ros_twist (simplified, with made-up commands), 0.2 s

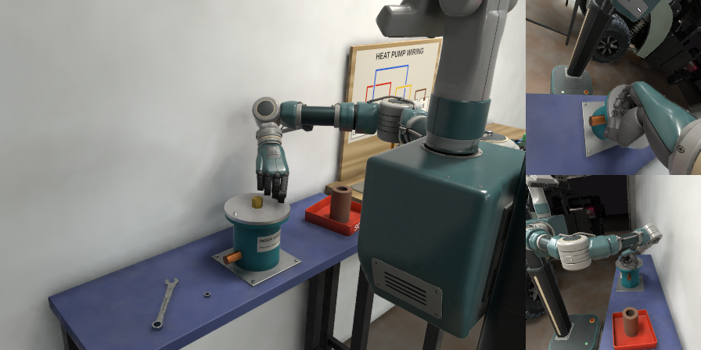R 505 -137 925, -5 3 -100, -80 60 6, 10, tips 18 29 105, 18 65 108, 7 44 74, -10 40 66, -22 39 60. Camera -198 606 1407, 66 -65 -38, -69 -72 2

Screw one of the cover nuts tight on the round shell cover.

twist: {linear: {x: 0.001, y: 0.001, z: 0.008}, angular: {x: 0.00, y: 0.00, z: 0.00}}
gripper: {position: 0.010}
thumb: {thumb_x: 0.000, thumb_y: 0.000, thumb_z: 0.000}
index: {index_x: 0.000, index_y: 0.000, index_z: 0.000}
middle: {middle_x: 0.000, middle_y: 0.000, middle_z: 0.000}
ring: {ring_x: 0.000, ring_y: 0.000, ring_z: 0.000}
little: {little_x: 0.000, little_y: 0.000, little_z: 0.000}
